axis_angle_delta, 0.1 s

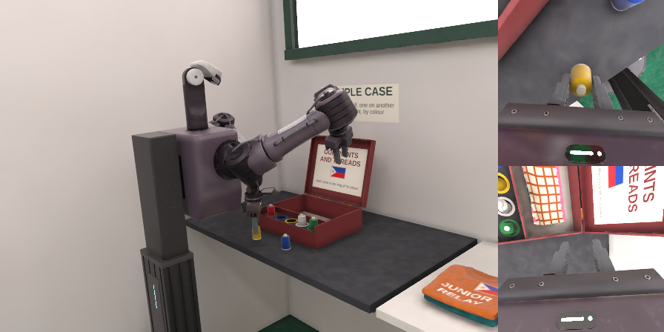R 578 -168 324, 42 25 -87, 90 -2 43, 36. L 300 42 62, 0 0 -100, -72 -70 0, 32. Base. Camera -653 -1185 653, 60 78 -21, 78 -62 -8

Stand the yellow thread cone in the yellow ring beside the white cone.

right position: 0.0 0.0 0.0
left position: 0.4 -0.1 2.4; rotation: 0.64 0.75 -0.19 0.1; gripper: 2.7
base: 0.0 0.0 0.0
